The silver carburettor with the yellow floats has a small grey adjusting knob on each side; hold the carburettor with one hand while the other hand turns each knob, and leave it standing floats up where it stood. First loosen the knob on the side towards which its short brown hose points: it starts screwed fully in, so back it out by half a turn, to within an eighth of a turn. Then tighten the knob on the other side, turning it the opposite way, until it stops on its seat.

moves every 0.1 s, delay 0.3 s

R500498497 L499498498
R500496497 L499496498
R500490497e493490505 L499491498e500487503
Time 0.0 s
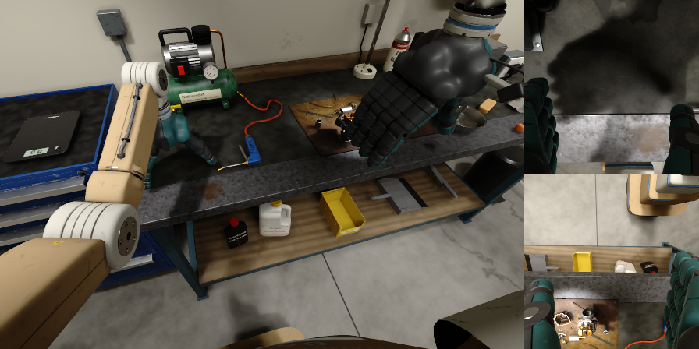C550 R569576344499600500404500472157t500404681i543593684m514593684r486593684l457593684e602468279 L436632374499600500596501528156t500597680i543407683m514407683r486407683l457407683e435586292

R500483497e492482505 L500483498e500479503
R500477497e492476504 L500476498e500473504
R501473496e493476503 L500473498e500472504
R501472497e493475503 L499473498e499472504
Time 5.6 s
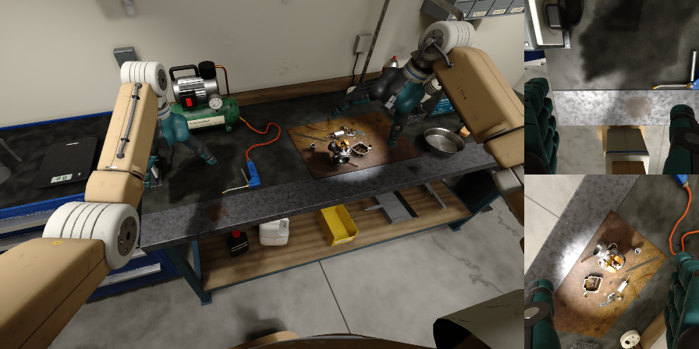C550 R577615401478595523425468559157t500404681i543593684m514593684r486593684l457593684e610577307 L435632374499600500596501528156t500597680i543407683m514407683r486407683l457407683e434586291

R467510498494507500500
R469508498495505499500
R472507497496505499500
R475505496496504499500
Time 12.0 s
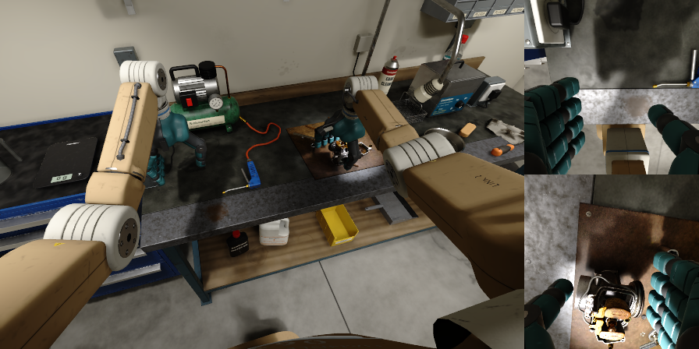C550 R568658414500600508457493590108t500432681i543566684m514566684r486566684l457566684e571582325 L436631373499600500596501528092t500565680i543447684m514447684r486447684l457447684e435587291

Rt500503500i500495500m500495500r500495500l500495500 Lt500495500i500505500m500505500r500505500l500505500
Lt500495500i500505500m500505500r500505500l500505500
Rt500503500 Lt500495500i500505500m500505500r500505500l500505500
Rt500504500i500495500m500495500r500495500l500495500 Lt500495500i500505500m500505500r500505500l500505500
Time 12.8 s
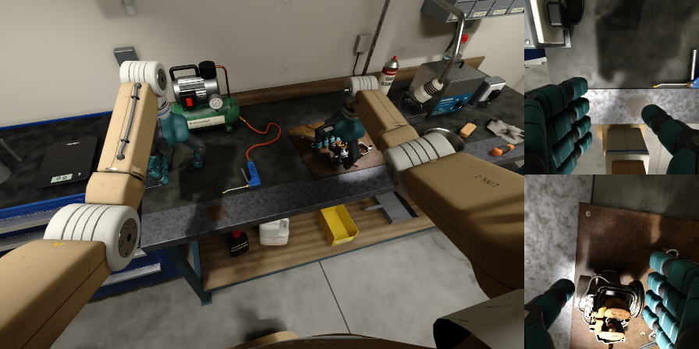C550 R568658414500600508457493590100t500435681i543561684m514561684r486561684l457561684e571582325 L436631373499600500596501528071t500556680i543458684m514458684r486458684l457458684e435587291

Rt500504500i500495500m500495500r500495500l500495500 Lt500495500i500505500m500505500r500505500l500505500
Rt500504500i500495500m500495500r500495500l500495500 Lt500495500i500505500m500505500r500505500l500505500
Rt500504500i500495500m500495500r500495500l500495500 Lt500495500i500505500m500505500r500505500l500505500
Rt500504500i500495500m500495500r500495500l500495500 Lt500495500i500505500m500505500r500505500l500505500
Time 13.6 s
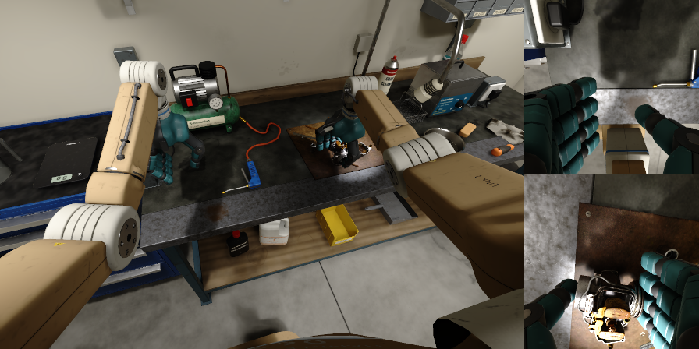C550 R568658414500600508457493590081t500442681i543549684m514549684r486549684l457549684e571582325 L436631373499600500596501528049t500546680i543471684m514471684r486471684l457471684e435587291

Rt500499500i500495500r500495500l500495500 Lt500495500i500505500m500505500r500505500l500505500
Ri500495500r500495500l500495500 Lt500495500i500505500m500505500r500505500l500505500
Ri500495500r500499500l500495500 Lt500495500i500505500m500505500r500505500l500505500
Ri500495500l500495500 Lt500495500i500505500m500505500r500505500l500505500
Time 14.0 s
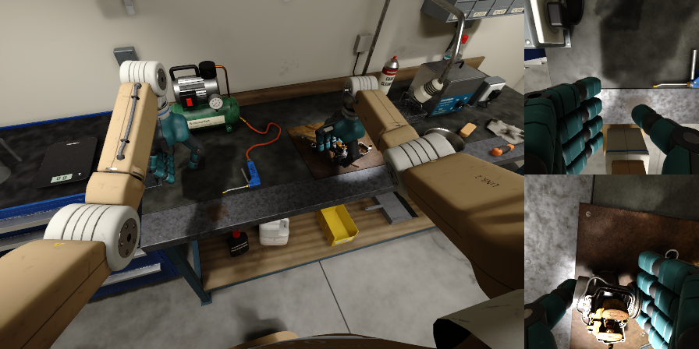C550 R568659414500600508457493590075t500445681i543545684m514545684r486545684l457545684e571582325 L436631373499600500596501528039t500541681i543477684m514477684r486477684l457477684e435587291

Ri500495500l500495500 Lt500495500i500505500m500505500r500505500l500505500
Lt500495500i500505500m500505500r500505500l500505500
Ri500495500l500495500 Lt500495500i500505500m500505500r500505500l500505500
Ri500494500l500494500 Lt500495500i500505500m500505500r500505500l500505500
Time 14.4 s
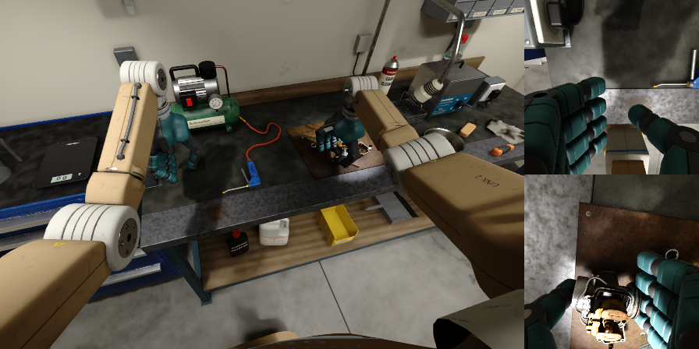C550 R568658414500600508457493590075t500443681i543544684m514544684r486544684l457544684e571582325 L436631373499600500596501528028t500536681i543482684m514482684r486482684l457482684e435587291

Lt500495500i500505500m500505500r500505500l500505500
Lt500495500i500505500m500505500r500505500l500505500
Lt500495500
Lt500495500
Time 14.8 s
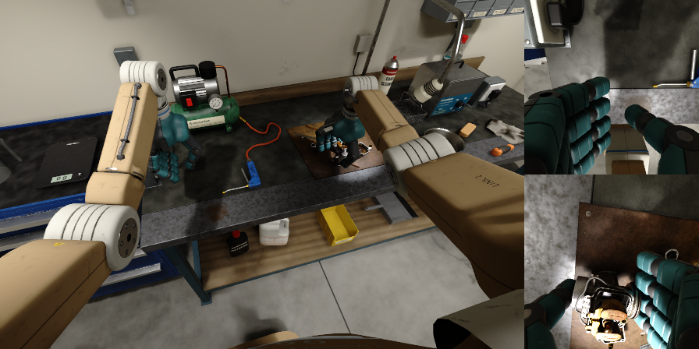C550 R568658414500600508457493590075t500443681i543543684m514543684r486543684l457543684e571582325 L436631373499600500596501528017t500531680i543488684m514488684r486488684l457488684e435587291

Lt500495500
Rt500504499i500498499m500498499r500498499l500498499 Lt500495500
Rt500513499i500494499m500494499r500494499l500494499 Lt500495500
Rt500521497i500491498m500491498r500491498l500491498 Lt500495500
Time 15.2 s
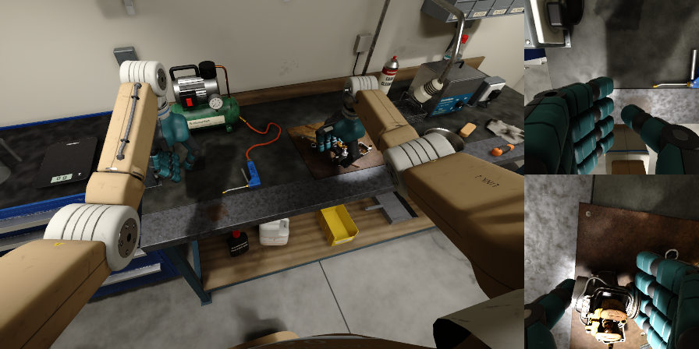C550 R568658414500600508457493590075t500443681i543543684m514543684r486543684l457543684e571582325 L436631373499600500596501528008t500526680i543492684m514492684r486492684l457492684e435587291

Rt500522497i500491498m500490498r500490498l500491498 Lt500495500
R499496496t500522497i500488498m500487498r500487498l500488498 Lt500495500
Rm500487498r500486498 Lt500495500
Rt500519498 Lt500495500
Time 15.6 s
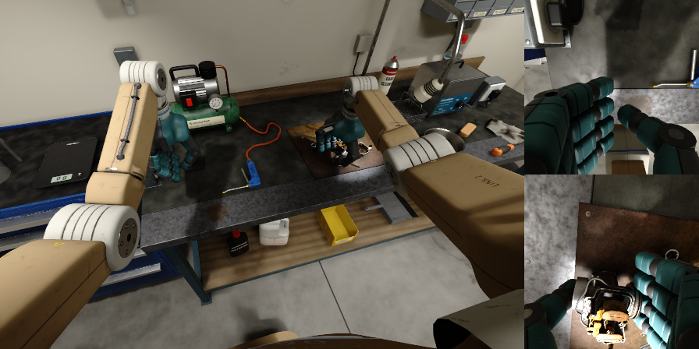C550 R568659414500600508457493590068t500448680i543541683m514541683r486541683l457541683e571582325 L436631373499600500596501528003t500521680i543492684m514492684r486492684l457492684e435587291

Rr500488498 Lt500495500
Lt500495500
Lt500495500
Lt500497499i500502500m500502500r500502500l500502500
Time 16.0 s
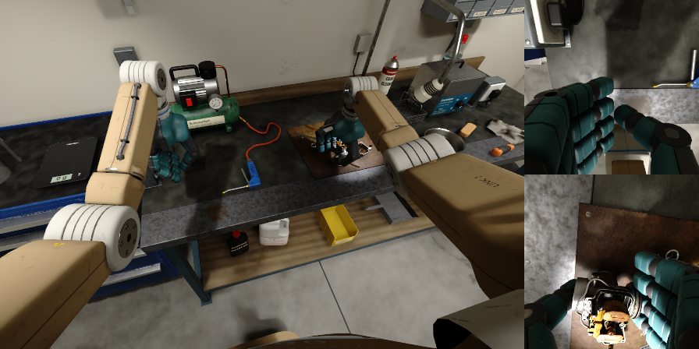C550 R568659414500600508457493590066t500449679i543541683m514541683r486541683l457541683e571582324 L436631372499600500596501528000t500516680i543492684m514492684r486492684l457492684e435587291

R499495497 Lt500492496i500504498m500504498r500504498l500504498
Lt500485492i500507497m500507497r500507497l500507497
R499495496 Lt500485492i500507497m500507497r500507497l500507497
Lt500491496i500504499m500504499r500504499l500504499
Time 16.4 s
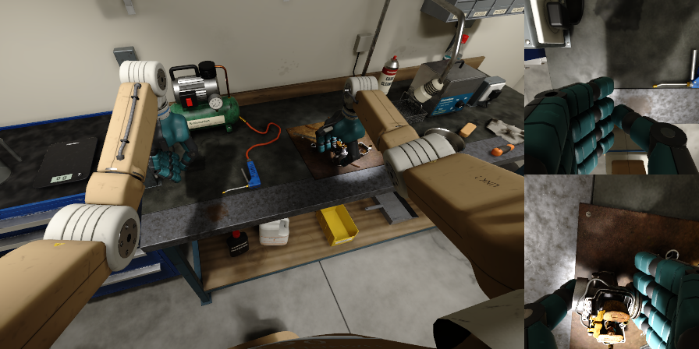C550 R568659414500600508457493590066t500449679i543541683m514541683r486541683l457541683e571582324 L436631372499600500596501528000t500512680i543493684m514493684r486493684l457493684e435587291

R500495496 L500499498501502499500t500497499i500501500m500501500r500501500l500501500
R500494496 L502503498501508496500t500502500i500499500m500498500r500498500l500499500
R499492496 L504507497502516493500t500501500
R498490496 L506510496504526489500m500499500r500499500
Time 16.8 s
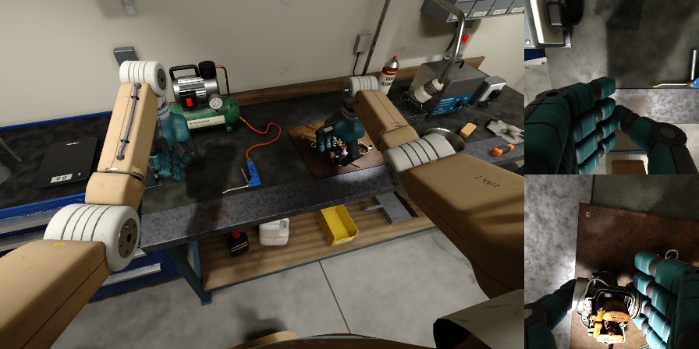C550 R568659414500600508457493590066t500449679i543541683m514541683r486541683l457541683e571583324 L436631372499600500596501527000t500510679i543495683m514495683r486495683l457495683e435587291

R499488496 L508511496507533486500
R500484496 L509511495510535485500
R498482497500498500500 L509509496512535485500t500499500m500501500r500501500
R493483497500493499500 L509507496514534486500
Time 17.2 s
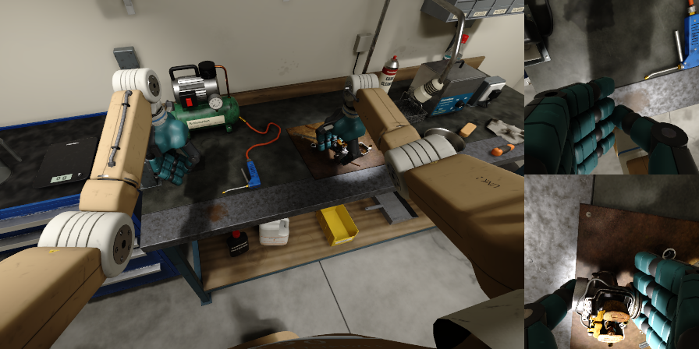C550 R568657414500600508457493590066t500449679i543541683m514541683r486541683l457541683e572583324 L438635372509600502599491504000t500512679i543493683m514493683r486493683l457493683e432589289

R488484496500488498500 L508504496516533486500
R481483495500480498500 L507502495519532486500
R477483494499474498500 L506500495522531487500
R476484493500472499500 L506498495524530488500
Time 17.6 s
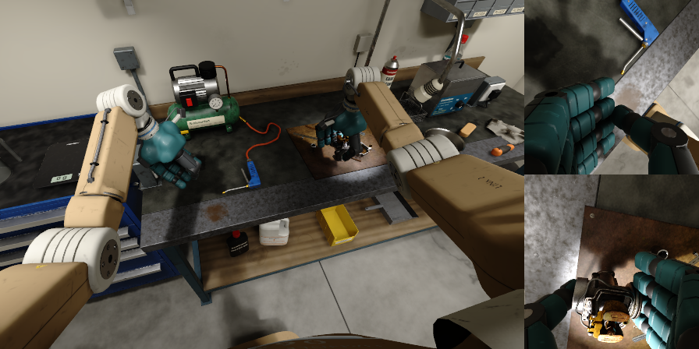C550 R566651414500600508451493587066t500449679i543541683m514541683r486541683l457541683e573583324 L443640372535593508580474446000t500512679i543493683m514493683r486493683l457493683e426594284

R477486493500472500500 L504495495525528488500
R478490493500472500500 L503492495528526489500
R477490494500473500500 L501491495530524490500
R478491493501473501500 L499489495531522491500
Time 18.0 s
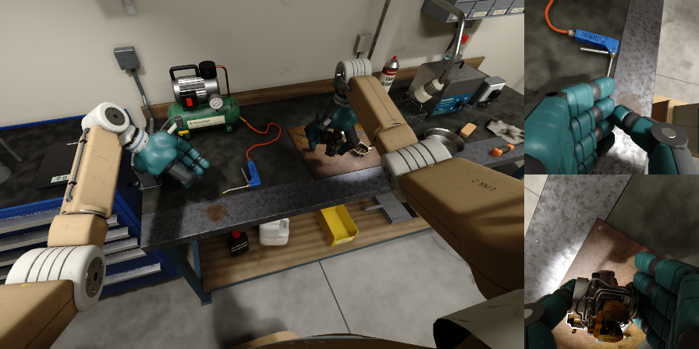C550 R558646412499600508425494566066t500449679i543541683m514541683r486541683l457541683e571584323 L446640371554583514547484413000t500512679i543493683m514493683r486493683l457493683e421598278

R478491493501472501500 L497487495533520492500
R478493492501472501500 L495485495535517493500
R477493493501472501500 L493483495536515494500
R478493492502472501500 L489481495537513495500
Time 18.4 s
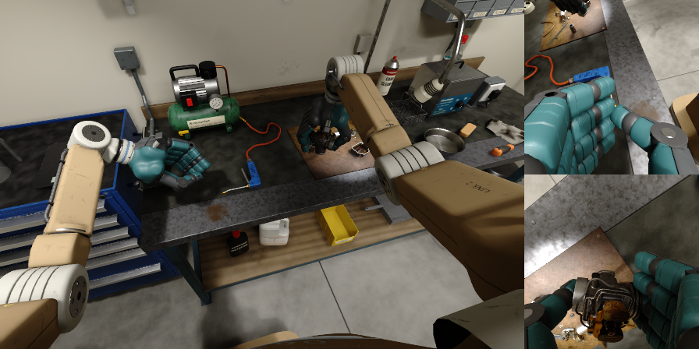C550 R548643410494600507403493524066t500449679i543541683m514541683r486541683l457541683e568586323 L448636370574563524508527404000t500512679i543493683m514493683r486493683l457493683e415602272

R478493492502472501500 L487481495538510496500
R478494491502472501500 L484480494539507498500
R477494492502473502500 L483480493538505499500
R477494492502473502500 L485482494531502500500
